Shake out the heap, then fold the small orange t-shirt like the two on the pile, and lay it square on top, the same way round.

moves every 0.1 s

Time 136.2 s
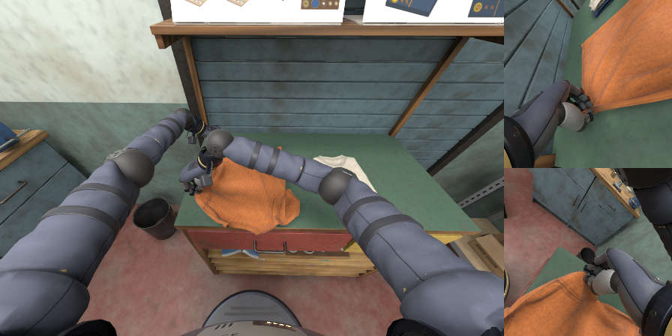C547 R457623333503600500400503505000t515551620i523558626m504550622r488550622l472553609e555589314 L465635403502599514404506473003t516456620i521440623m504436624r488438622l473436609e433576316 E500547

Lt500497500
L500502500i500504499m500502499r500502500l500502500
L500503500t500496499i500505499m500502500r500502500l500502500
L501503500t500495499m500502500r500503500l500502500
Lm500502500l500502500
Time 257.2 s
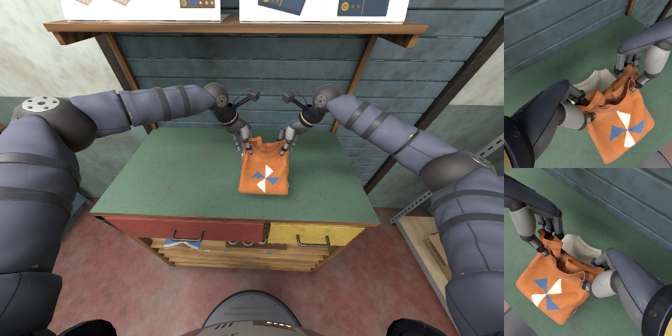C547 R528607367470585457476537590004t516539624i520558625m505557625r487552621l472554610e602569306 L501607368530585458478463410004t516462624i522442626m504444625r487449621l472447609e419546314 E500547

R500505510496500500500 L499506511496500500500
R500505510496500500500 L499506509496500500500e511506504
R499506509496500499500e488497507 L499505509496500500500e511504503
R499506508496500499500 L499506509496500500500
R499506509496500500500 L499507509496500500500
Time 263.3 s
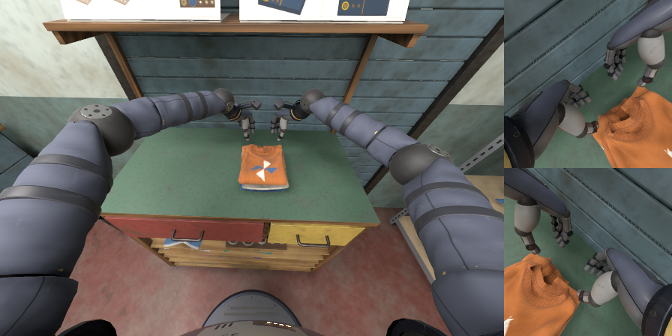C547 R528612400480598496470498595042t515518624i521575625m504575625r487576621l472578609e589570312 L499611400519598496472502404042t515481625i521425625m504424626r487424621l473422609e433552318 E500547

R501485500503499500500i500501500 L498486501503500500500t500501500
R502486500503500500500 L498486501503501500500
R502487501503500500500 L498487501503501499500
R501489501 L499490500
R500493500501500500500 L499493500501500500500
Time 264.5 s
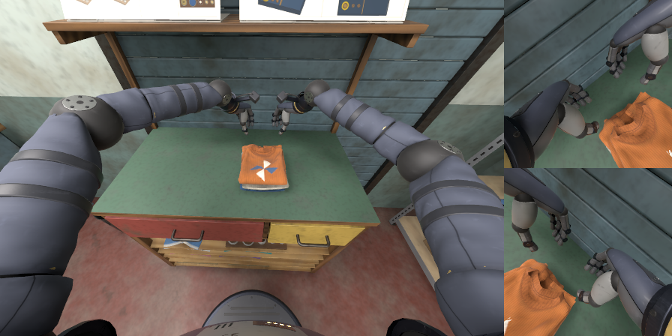C547 R529604401480598500470493595044t515517624i521577625m504577625r487577621l472580609e592567312 L498604401520598501472507404044t515483624i521424625m504424626r487423621l473421609e430547317 E500547

R505496495i500502500m500502500 L495496495t500501500i500499500m500499500r500499500l500499500
R508494493501500499500t500496501i500504500m500504500r500504500l500504500 L491494493500500501500t500505500i500496500m500495500r500495500l500496500
R509493491t500498501i500501500m500502500r500502500l500502500 L490493492t500501500i500499500m500499500r500499500l500499500
R510492490500501499500t500495500i500505500m500505500r500505500l501503500 L488491491501499501500t500506500i500494500m500494500r500494500l500494500
R512491489t500499500i500501500m500501500r500501500l500501500e515491493 L487491489t500501500i500499500m500499500r500499500l500499500
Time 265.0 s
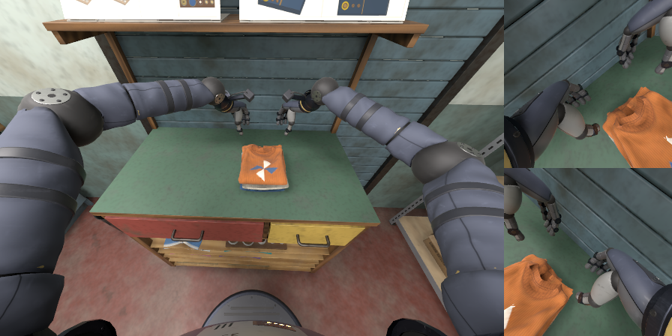C547 R534601396482598502471493595055t515512624i521582625m504582625r487583621l473584609e597566309 L493601397519598502472507404055t515488625i521419625m504418626r487418621l473415610e424543314 E500547

R513490488500500499500t500494500i500506500m500506500r500506500l500505500e516492491 L486490489500500501500t500506500i500494500m500494500r500494500l500496500e484487492
R513490487500500499500t500499500i500501500m500501500r500501500l500503500 L485491488t500501500i500499500m500499500r500499500l500499500
R513491486500501499500t500494500i500506500m500506500r500506500l500506499 L485491488500500501500t500507500i500493500m500493500r500494500l500494499
R513492486500501499500t500498500i500501500m500501500r500501500l500501500 L485492487500500502500t500502500i500499500m500499500r500499500l500498500
R512492486500501499500t500493500i500507500m500507500r500507500l500503499 L485491487t500507500i500493500m500493500r500493500l500494498
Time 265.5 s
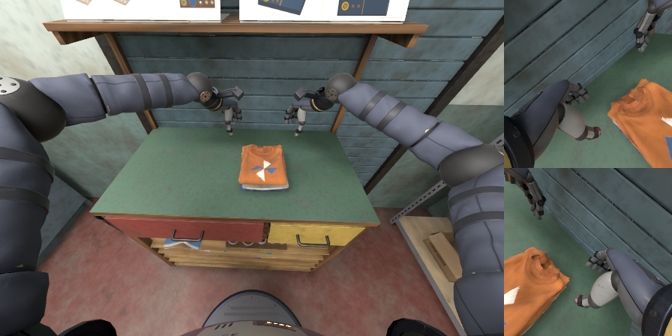C547 R541596389483599502472493596065t515507625i521587625m504587625r487587621l472590609e606563304 L485596390516599502472507404065t515493625i521413625m504413626r487413622l472410609e414537310 E500547

R512493486500501499500t500498500i500501500m500502500r500502500l500501500 L486493487500499501500t500502500i500498500m500498500r500498500l500499500
R511493486501500499500t500494500i500506500m500506500r500506500l500505498 L486494486501499501500t501506500i500494500m500494500r500494500l500495498
R511494485501500498500t500498500i500502500m500502500r501502500l500502499 L486495485501500502500t501503500i500498500m500498500r501498500l500497499
R511495483500501498500t500495500i500505500m500505500r501505500l500504498 L486496484t500505500i500495500m500495500r501495500l500495498e485490488
R512496482500501499500t500498500i500502500m500502500r500502500l500504498 L485496482500499501500t500503500i500498500m500498500r500498500l500498499e484491487
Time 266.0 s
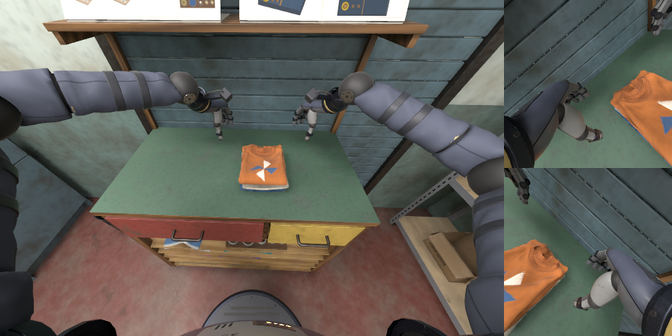C547 R548593380486599504473493596078t515500625i521594626m504594625r488594622l473592608e614562298 L477593382514599504473508404079t515500625i521406625m504406626r488406622l473405607e405533304 E500547

R512496480501501499500t500496500i500504500m500504500r500504500l499507497 L484495480501499502500t500504500i500496500m500496500r500496500l500497499e482494486
R512496479501501498500i500502500r500502500l499505498 L484495479501499502500l500498499e482494485
R512496479t500496500i500503500m500504500r500503500l499506497 L484496478500499502500t500503500i500497500m500497500r500496500l500497499e482494484
R513496479500501498500r500502500 L484496477500499502500t500502500i500497500m500497500e482495483
R513497478501501498500t500497500i500503500m500503500r500503500l499505498 L485497477501498502500t500503500i500497500m500497500r500497500l499497498e482496482
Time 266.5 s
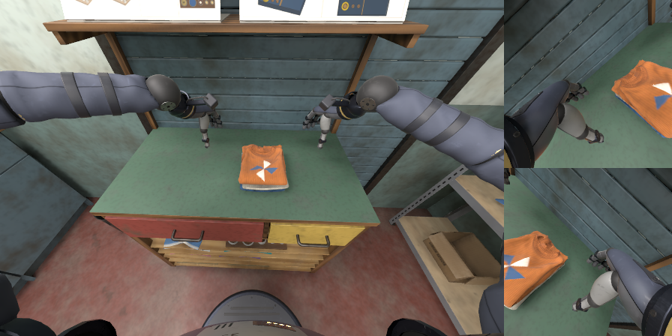C547 R555591369490599506475491596088t515495625i521598626m504598625r488598622l473595607e623560289 L468591370511599506475509403089t515505625i521401625m504402626r488401622l472402605e395530295 E500547

R512496478r500503500l499505498 L485497477l500498499e482498482
R511497479500501499500t500498500i500503500m500503500r500503500l499505498 L485497477501499501500t500503500i500498500m500497500r500497500l500497499e483499482
R511497480500501498500 L485497478501499502500i500498500r500497500
R510497481501501498500t501497500i500503500m500503500r500503500l500503499 L487497480500499502500t500502500i500498500m500497500r500497500l500498499
R510497483 L488497481500499501500t500502500i500498500
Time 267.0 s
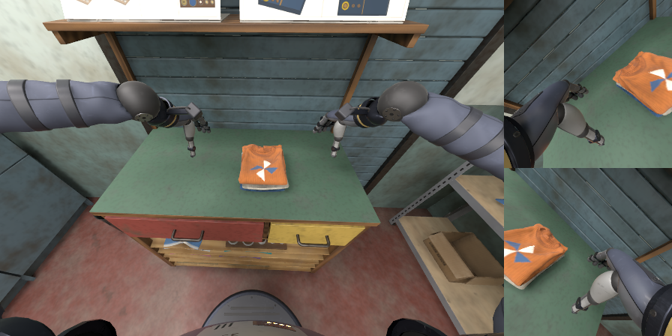C547 R561589358492599509476490597096t515491624i521603625m504602625r488603622l472601604e630560279 L460589358508599508478510403096t515509624i522397625m504398626r487397622l472399604e386529285 E500547

R509498484500500499500t500497499i500502499m500503500r500503500l500503498 L489498482500499501500t500503499i500498499m500497499r500498500l500497498
R508498486500500499500l500502499 L490498485500499502500r500498500
R506498488501501499500t500497499i500504499m500503500r500503500l500502499 L492499488t500503499i500496499m500497500r500497500l500498499
R505499491 L494499490500499501500
R504500495 L496499494
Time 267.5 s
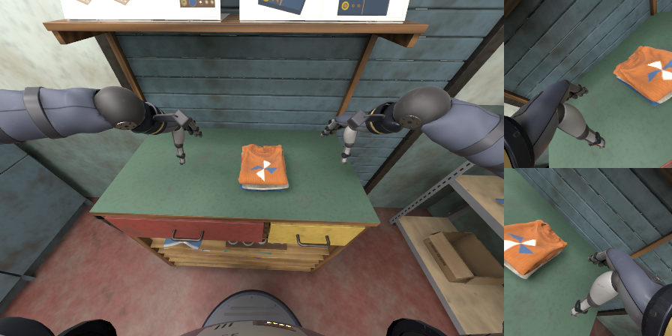C547 R565588352494599510477489597096t515488623i521604625m504606625r487607622l472604602e633559271 L455588351506599509479510403096t515512623i521396625m504394626r487393622l472396603e380531278 E500547

R501500498i500503499 L498499498500500500500
hold
hold
hold
hold
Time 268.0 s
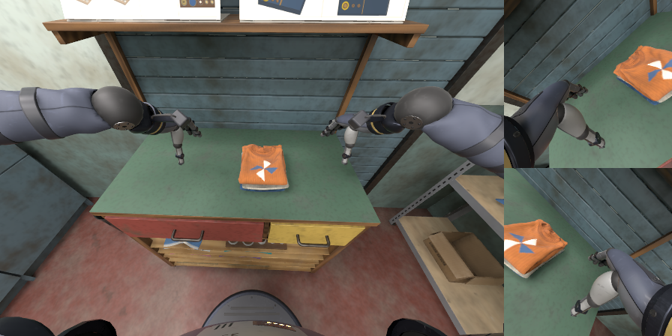C547 R565588351494599510477489597096t515488623i521606624m504606625r487607622l472604602e633559271 L455588351506599509479510403096t515512623i521396625m504394626r487393622l472396602e380531278 E500547

hold
hold
hold
hold
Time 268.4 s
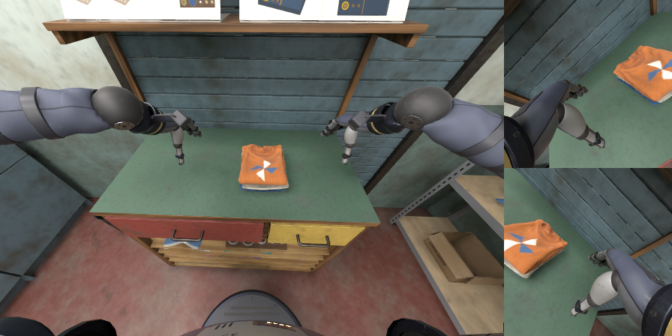C547 R565588351494599510477489597096t515488623i521606624m504606625r487607622l472604602e633559271 L455588351506599509479510403096t515512623i521396625m504394626r487393622l472396602e380531278 E500547

hold
hold
hold
hold
hold
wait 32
done
